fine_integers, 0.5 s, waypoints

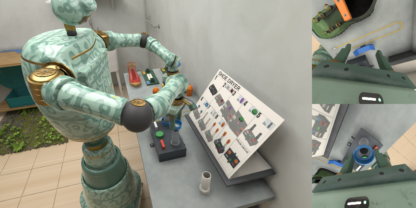R 454 -70 197, -1 0 -100, -42 -91 0, 57. L 438 253 166, 0 1 -100, 95 -30 0, 75. Base. Camera 443 -743 772, -9 82 -57, 100 8 -5
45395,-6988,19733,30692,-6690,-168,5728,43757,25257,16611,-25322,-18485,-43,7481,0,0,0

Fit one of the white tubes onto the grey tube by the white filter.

45443,-6983,19085,30715,-6731,-143,4938,42589,39511,16407,-21757,-22512,-91,7181,6,-1,2
